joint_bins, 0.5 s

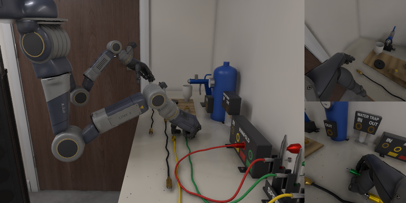R joints 36 12 -24 101 16 -69 24, 526 -242 796, 19 39 -90, 90 -43 0, 16, tips 18 25 106, 17 69 107, 6 43 74, -10 41 66, -21 39 59. L joints 7 27 -1 108 8 -90 35, 550 200 917, 22 -42 -88, -88 -47 0, 96, tips 15 12 123, 21 -106 124, 4 -106 125, -13 -107 122, -28 -104 102. Torso joints 523. Base. Camera 79 -946 1179, 39 87 -29, 91 -41 0

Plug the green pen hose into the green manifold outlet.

128 128 128 128 128 128 128 20 128 131 128 129 123 128 128 129 128 128 128 128 128 128 128 128 128 128 128 128 128 128 255 128 128 128 128 128 128 128 128 128 128 128 128 128 128 128 128 128 128 128
